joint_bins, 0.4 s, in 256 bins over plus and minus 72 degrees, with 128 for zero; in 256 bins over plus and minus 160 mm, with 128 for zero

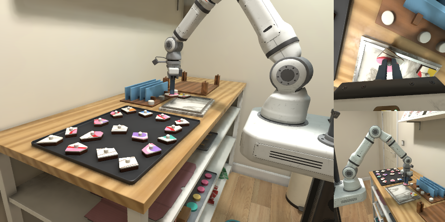R joints 13 31 108 0 42 -43, 555 -112 957, -1 0 -100, 50 -86 -1, 11. Torso joints 538. Base. Camera 107 847 1200, 42 -85 -31, -89 -45 4

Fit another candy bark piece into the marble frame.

141 130 125 128 128 94 0 128 128 128 128
